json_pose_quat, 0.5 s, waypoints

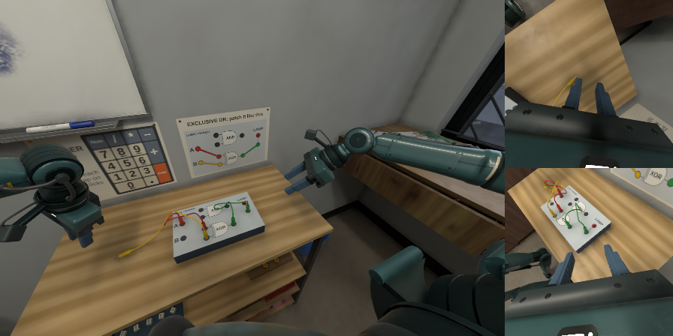R 424 -288 958, 36 60 -71, 86 -51 1, 56. L 477 250 926, 7 30 -95, 68 68 27, 25. Base. Camera 110 -34 1290, 75 -32 -58, -39 -92 0
{"right": {"position": [0.424, -0.288, 0.958], "rotation": [0.185, -0.801, -0.461, -0.334], "gripper": 0.056}, "left": {"position": [0.477, 0.250, 0.926], "rotation": [0.021, -0.368, -0.917, -0.153], "gripper": 0.025}, "base": [0.000, 0.000, 0.000]}

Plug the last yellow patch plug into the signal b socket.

{"right": {"position": [0.425, -0.290, 0.958], "rotation": [0.188, -0.800, -0.463, -0.331]}, "left": {"position": [0.493, 0.237, 0.907], "rotation": [0.024, 0.003, -0.978, -0.205]}}
